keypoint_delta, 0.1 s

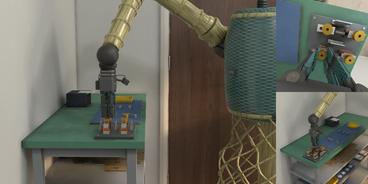R -120 318 1487, 0 100 1, -13 1 -99, 21. Camera 394, 0 16 99, 100 0 0

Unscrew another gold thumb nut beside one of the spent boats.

R499500501482501492521500505
